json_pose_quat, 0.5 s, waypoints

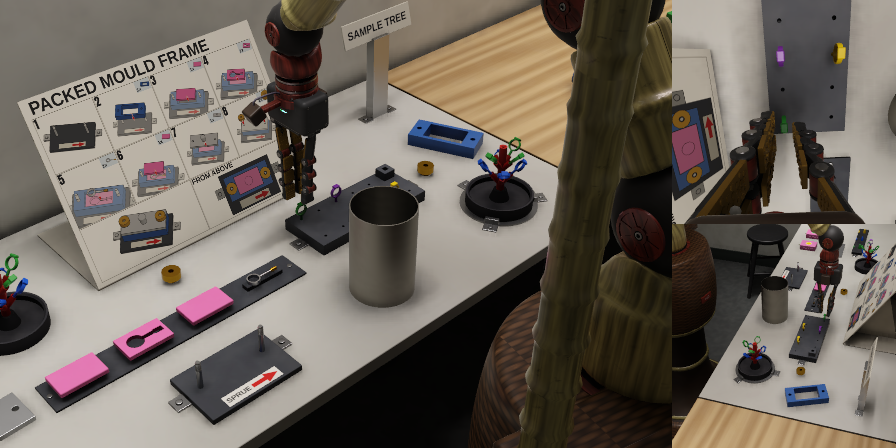R 679 97 881, 0 -1 -100, -97 -22 0, 18. Camera -471 653 1739, 71 -38 -59, -48 -88 -1
{"arm": {"position": [0.679, 0.097, 0.881], "rotation": [0.002, 0.782, -0.623, 0.002], "gripper": 0.018}}

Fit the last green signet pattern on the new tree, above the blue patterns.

{"arm": {"position": [0.679, 0.098, 0.864], "rotation": [-0.003, 0.785, -0.619, 0.001], "gripper": 0.010}}
